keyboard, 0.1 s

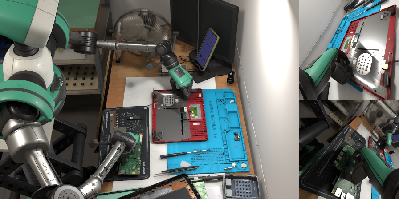R -159 1225 1023, 0 100 0, -1 0 100, 11, tips 19 28 107, 18 64 108, 6 45 63, -10 43 56, -22 41 51. L 57 1239 1339, 1 100 0, -69 1 73, 1, tips 17 -36 106, 18 -59 108, 7 -44 75, -10 -40 66, -21 -39 60. Base. Camera 1246, -4 68 73, 100 6 0

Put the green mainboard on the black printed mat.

R> f2 x11 L> z2
